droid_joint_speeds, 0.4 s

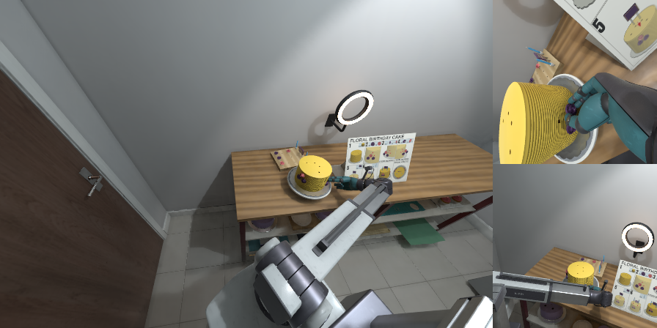R joints 83 79 178 55 -93 15, 319 -556 943, 62 76 -18, 49 -56 -67, 20, tips 15 29 122, 24 63 123, 6 65 123, -8 28 64, -17 31 56. Torso joints 673. Base. Camera 23 130 1655, 62 -33 -71, -47 -88 0

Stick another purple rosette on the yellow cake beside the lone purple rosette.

[0.00, 0.00, 0.001, 0.00, 0.00, 0.00, 0.95, -0.002, -0.019, 0.008, 0.002, 0.010, 0.001, 0.000, 0.007, 0.003, 0.000, 0.000, 0.000, 0.000, 0.000, 0.000, 0.000, 0.000, 0.000, 0.000]
